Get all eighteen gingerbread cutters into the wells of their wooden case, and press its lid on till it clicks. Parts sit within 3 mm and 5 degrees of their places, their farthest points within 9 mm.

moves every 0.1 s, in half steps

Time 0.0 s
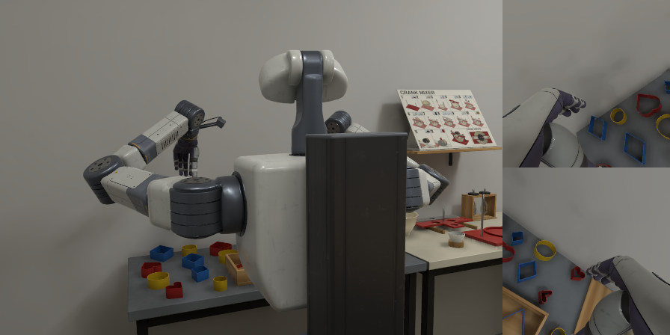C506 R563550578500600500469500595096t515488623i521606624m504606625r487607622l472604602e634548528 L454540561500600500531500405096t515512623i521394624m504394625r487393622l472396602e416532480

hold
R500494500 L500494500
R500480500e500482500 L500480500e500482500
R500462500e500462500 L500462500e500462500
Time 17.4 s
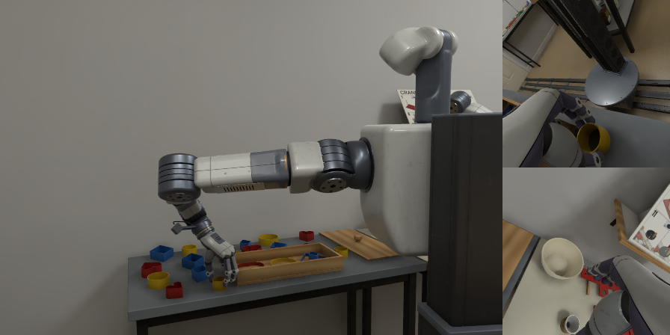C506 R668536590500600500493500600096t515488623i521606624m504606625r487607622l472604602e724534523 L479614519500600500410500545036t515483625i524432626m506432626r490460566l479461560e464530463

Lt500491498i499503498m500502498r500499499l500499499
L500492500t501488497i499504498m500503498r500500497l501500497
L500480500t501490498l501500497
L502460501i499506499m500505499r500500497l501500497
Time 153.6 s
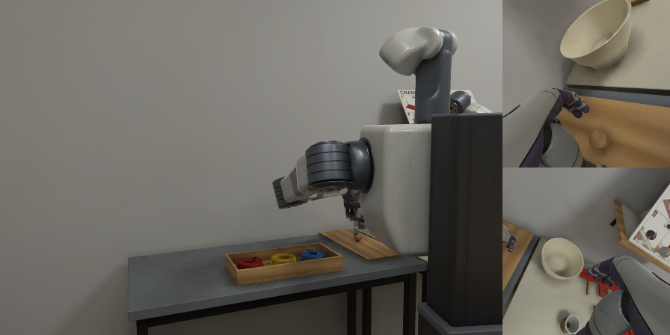C506 R668536590500600500493500600096t515488623i521606624m504606625r487607622l472604602e724534524 L608605615500600500455500410078t515500624i523407625m506407625r490459566l478461559e534553539

hold
hold
L501506503t500495500i500506500m500505500
L499512504
L499516504t500495500i500506500m500505500
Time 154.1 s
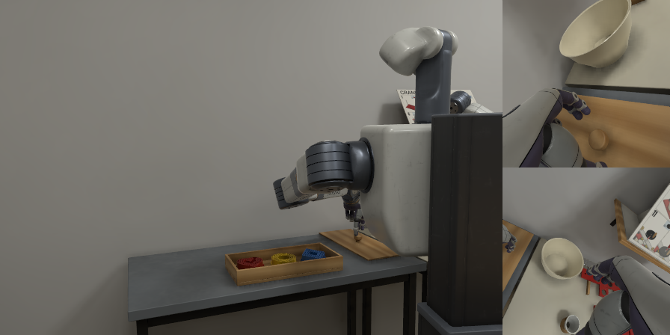C506 R668536590500600500493500600096t515488623i521606624m504606625r487607622l472604602e724534524 L608606616500600500455500410069t515496624i523412625m506411625r490459566l478461559e534553539

L501516503t500495500i500505500m500505500
L500514500t499495500i500506500m500505500
L500514500t499495500i500505500m500505500
L500512500t500495500i500505500m500505500
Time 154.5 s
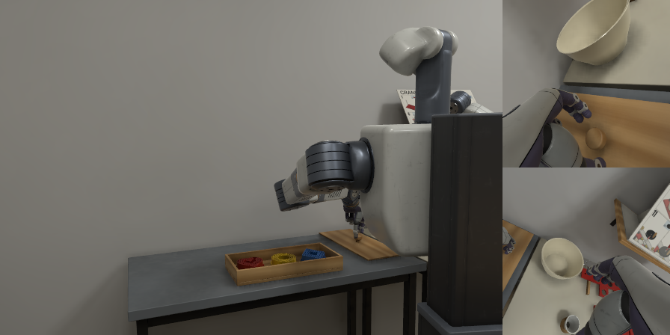C506 R668536590500600500493500600096t515488623i521606624m504606625r487607622l472604602e724534524 L607609616500600500455500411057t515490624i523418625m506417625r490459566l478461559e535555539

L500512500t500496500i500505500m500505500
L501510498t500496500i500505500m500505500
L500510500t500496500i500505500m500505500
L500508500t500496500i500505500m500505500
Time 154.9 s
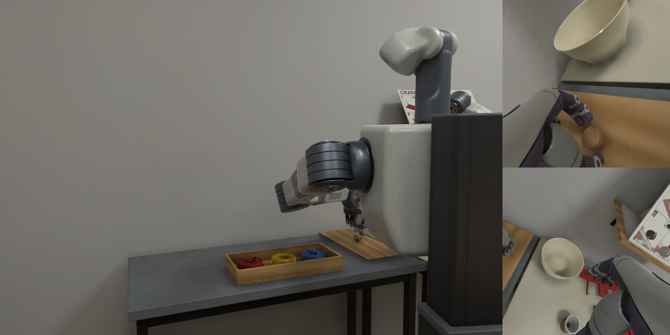C506 R668536590500600500493500600096t515488623i521606624m504606625r487607622l472604602e724534524 L608611616500600500455500411046t515485624i523425625m506423625r490459566l478461559e535556539

L500508500t500496500i500505500m500505500
L500506500t500496500i500505500m500505500
L500506500t500496500i500505500m500505500
Lt500496500i500505500m500505500
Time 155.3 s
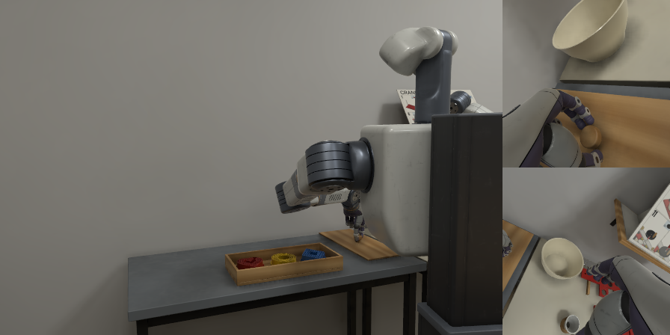C506 R668536590500600500493500600096t515488623i521606624m504606625r487607622l472604602e724534524 L608613616500600500455500411035t515480624i523431625m506430625r490459566l478461559e536556538

L500504500t500496500i500505500m500505500
Lt500496500i500505500m500505500
Lt500495500i500505500m500505500
Lt500495500i500499500m500505500
Lt500493499i500504499m500504499
Lt502477493i498512496m500510495r500500498l500499498
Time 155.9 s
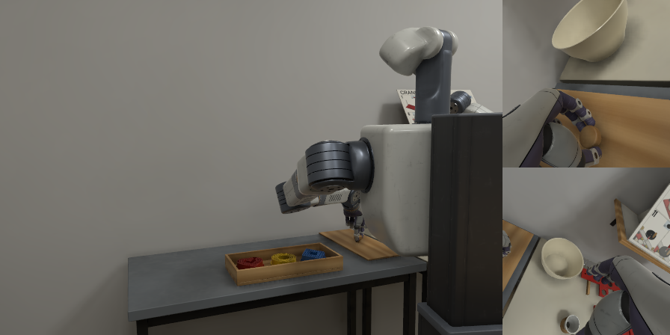C506 R668536590500600500493500600096t515488623i521606624m504606625r487607622l472604602e724534524 L608613616500600500455500411026t515476625i524435625m506435626r490459566l478461559e536556538

Lt503470490i498516495m499514493r500500497l501500497
Ll501499497
L500496500t503471490i498517495m499515494r500500497l501499498
L500488500r500500497l501500498
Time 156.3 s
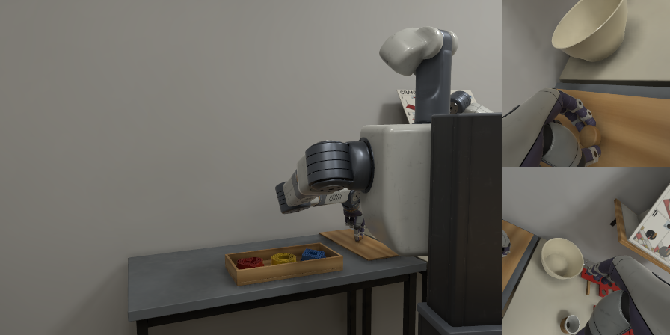C506 R668536590500600500493500600096t515488623i521606624m504606625r487607622l472604602e724534524 L608613616500600500455500411023t515474624i524436626m505436625r490459562l479460556e536556538

L500474500l500500498
L500456500t504466487i497518494m500516493r500500497l500500498e492474509
L498442499500502500500t504463484i496520492m500518491l500500498
L495436494500504500500t505459481i496521491m500519490r499499497l500499498
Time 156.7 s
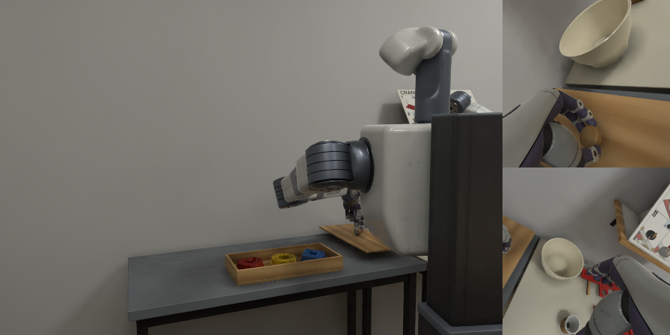C506 R668536590500600500493500600096t515488623i521606624m504606625r487607622l472604602e724534524 L607605616500600500455500411022t515474624i525437626m506437625r491459559l479460553e534553539

L481438485500512500500l500499498
L462448471500524500500i495522491r500499498
L440462456500534500500r500499498l500499499
L423476442500540500500
